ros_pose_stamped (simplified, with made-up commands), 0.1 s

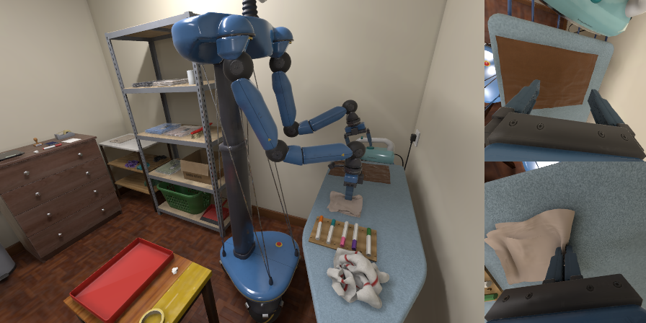R 493 -30 896, 0 -2 -100, 0 100 -2, 7. L 500 323 1014, 33 0 -94, 94 0 33, 94. Base. Camera 526 -964 1476, -48 78 -41, 86 50 -8
right_pose: {position: {x: 0.4927, y: -0.0304, z: 0.8957}, orientation: {x: 0.001, y: -1.000, z: 0.012, w: 0.000}}
right_gripper: {position: 0.0075}
left_pose: {position: {x: 0.4996, y: 0.3235, z: 1.0142}, orientation: {x: 0.696, y: 0.698, z: 0.118, w: 0.120}}
left_gripper: {position: 0.0938}
base: {forward: 0.0000, left: 0.0000, turn_left: 0.000}

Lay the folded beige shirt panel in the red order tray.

right_pose: {position: {x: 0.4928, y: -0.0391, z: 0.9163}, orientation: {x: 0.001, y: -1.000, z: 0.006, w: 0.001}}
right_gripper: {position: 0.0065}
left_pose: {position: {x: 0.4998, y: 0.3231, z: 1.0144}, orientation: {x: 0.696, y: 0.698, z: 0.118, w: 0.120}}
base: {forward: 0.0001, left: 0.0000, turn_left: 0.000}
